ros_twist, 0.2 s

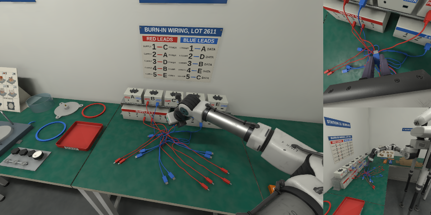R 773 20 148, 44 26 -86, 51 -86 0, 16. Base. Head 7 39. Camera 255 11 658, 77 10 -63, 13 -99 0

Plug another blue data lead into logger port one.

twist: {linear: {x: 0.103, y: -0.171, z: -0.012}, angular: {x: 0.05, y: -0.06, z: -1.38}}
gripper: {position: 0.000}
cmd_vel: {linear: {x: 0.000, y: 0.000}, angular: {z: 0.00}}
head: {pan: 0.00, tilt: 0.00}
